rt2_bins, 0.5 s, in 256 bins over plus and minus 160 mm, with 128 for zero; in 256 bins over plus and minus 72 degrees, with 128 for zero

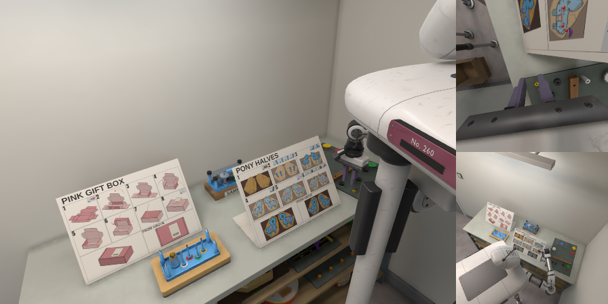R 587 -30 101, 0 0 -100, 85 53 0, 25. Base. Camera -270 436 730, 89 2 -46, -3 -100 -9

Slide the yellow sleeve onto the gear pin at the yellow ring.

0 151 94 92 128 129 129 198 128 128 128
